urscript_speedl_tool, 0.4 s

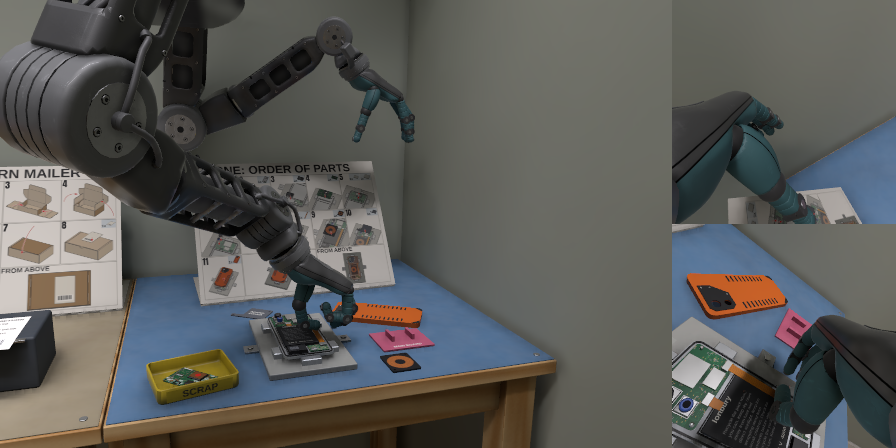R -13 338 797, 0 100 0, 96 0 29, 6, tips 17 32 106, 18 62 108, 7 43 74, -10 41 66. L 99 39 1106, 0 100 0, -95 0 -30, 96, tips 15 12 123, 21 -106 124, 4 -106 125, -13 -107 122. Base. Camera 368, 0 20 98, 100 -1 0

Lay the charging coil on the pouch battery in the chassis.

speedl(in_tool([-0.067, 0.077, -0.022, 0.00, 0.00, 0.00]), a=5) # right
rq_move(213) # right
set_thumb([-0.001, -0.015, -0.001]) # right
set_index([-0.004, 0.018, 0.000]) # right
set_middle([0.000, 0.000, 0.000]) # right
set_ring([0.000, 0.000, 0.000]) # right
speedl(in_tool([0.000, 0.000, 0.000, 0.00, 0.00, 0.00]), a=5) # left
rq_move(0) # left
set_thumb([0.000, 0.000, 0.000]) # left
set_index([0.000, 0.000, 0.000]) # left
set_middle([0.000, 0.000, 0.000]) # left
set_ring([0.000, 0.000, 0.000]) # left
set_base([0.000, 0.000, 0.000])
